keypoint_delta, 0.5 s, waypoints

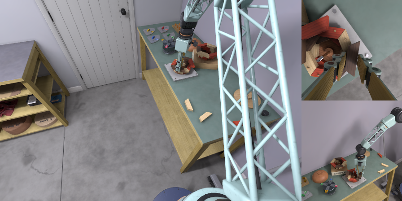R 219 698 882, 0 100 0, -45 0 -89, 34. Base. Camera 795, 0 78 62, 100 0 0

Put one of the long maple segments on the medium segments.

R502466493499501501501501501 B500500500
